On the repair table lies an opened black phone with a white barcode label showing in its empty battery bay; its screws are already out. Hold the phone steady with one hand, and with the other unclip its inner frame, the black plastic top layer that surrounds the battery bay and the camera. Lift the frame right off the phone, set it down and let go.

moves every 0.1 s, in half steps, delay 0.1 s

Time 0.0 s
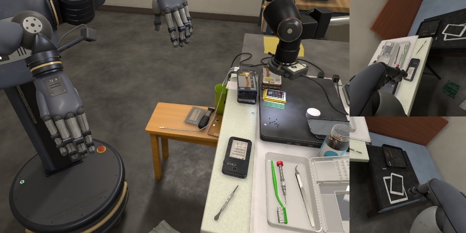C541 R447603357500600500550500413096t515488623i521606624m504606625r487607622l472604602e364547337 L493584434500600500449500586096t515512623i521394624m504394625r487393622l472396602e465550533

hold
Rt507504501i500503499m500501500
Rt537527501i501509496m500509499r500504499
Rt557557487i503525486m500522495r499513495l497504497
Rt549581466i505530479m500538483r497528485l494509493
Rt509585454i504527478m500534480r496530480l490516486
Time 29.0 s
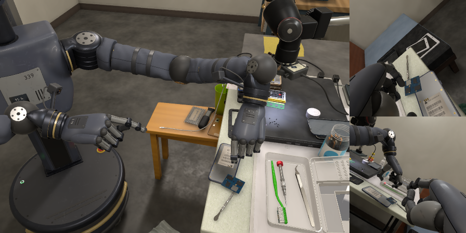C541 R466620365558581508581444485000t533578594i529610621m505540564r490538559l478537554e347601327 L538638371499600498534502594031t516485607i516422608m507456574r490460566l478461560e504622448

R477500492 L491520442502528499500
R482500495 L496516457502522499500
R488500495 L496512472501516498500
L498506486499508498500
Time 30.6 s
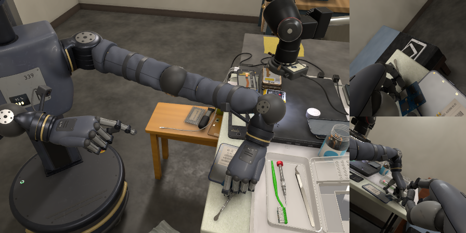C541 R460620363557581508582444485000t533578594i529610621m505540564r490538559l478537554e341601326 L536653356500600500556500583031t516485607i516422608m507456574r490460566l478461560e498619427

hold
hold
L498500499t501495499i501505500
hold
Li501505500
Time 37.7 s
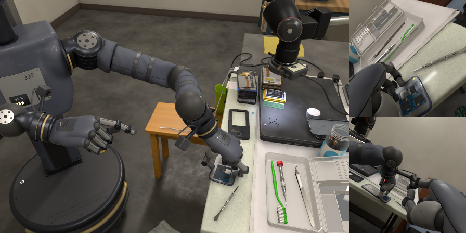C541 R460620363557581508582444485000t533578594i529610621m505540564r490538559l478537554e341601326 L530652367500600500408500538031t516485607i516422608m507456567r490458559l478460554e502634452

L500484500t500495499i500505500
L500490500i500505500r500501505
Lt501495500i501505500
Lt501497500i501504500
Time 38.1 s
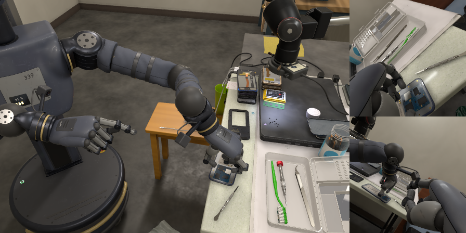C541 R460620363557581508581444485000t533578594i529610621m505540564r490538559l478537554e341601326 L530650367500600500408500538024t516481606i516426608m507456574r490460566l479461559e503633451

Lt501494500i501507500
Lt501491500i500505500
Lt500491500i500505500
Lt500494500i500505500
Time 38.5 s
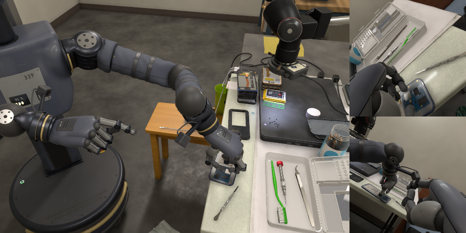C541 R460620363557581508582444485000t533578594i529610621m505540564r490538559l478537554e341601326 L530650367500600500408500538012t517472607i517434608m507456574r490460566l479461560e503632451

Lt500504499i501503499
Lt500504500i500502500
Lt500499500
Lt500497500
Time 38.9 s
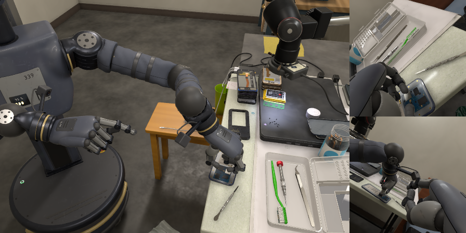C541 R460620363557581508582444485000t533578594i529610621m505540564r490538559l478537554e341601326 L530650367500600500408500538010t517472606i518438608m507456574r490460566l479461560e503632451

Lt500499500i500501500
Lt501498499i501504499m500500499r500500499l500500499
Lt500498500i500501500m500500501r499500500l500501500
Lt500498499i500502499m499500500
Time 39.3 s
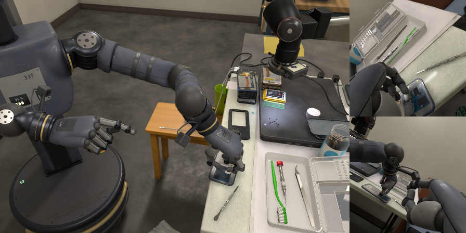C541 R460620363557581508582444485000t533578594i529610621m505540564r490538559l478537554e341601326 L530650367500600500408500538006t518469606i518440607m507456573r490460565l479461559e503632451

Lt500499500i500498500m500500501r500500501l500500501
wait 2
L499504498
L499510496
L496514495
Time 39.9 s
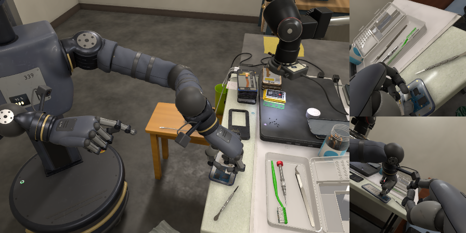C541 R460620363557581508582444485000t533578594i529610621m505540564r490538559l478537554e341601326 L530650366500600500408500538005t518467606i518438607m507456574r490460566l479461560e503633451

L497514497
L500512500
hold
L501504502
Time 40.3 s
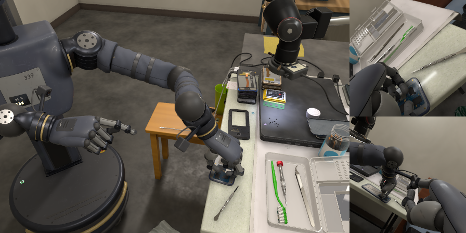C541 R460620363557581508582444485000t533578594i529610621m505540564r490538559l478537554e341601326 L530653366500600500408500538005t518467606i518438607m507456574r490460566l479461560e502634451

Li499500501
hold
L501504502
L503504503
hold
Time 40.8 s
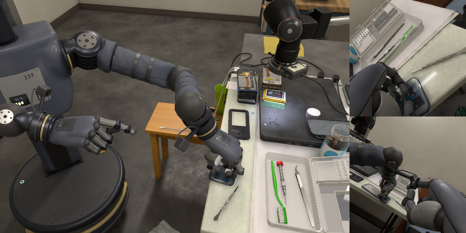C541 R460620363558581508581444485000t533578594i529610621m505540564r490538559l478537554e341601326 L530653366500600499408500538005t518467606i518439607m507456574r490460566l479461560e502634451

Li499499502
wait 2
L501506502
L501510502
L500512500
L500514500i499498502
hold
L501516502i499497502
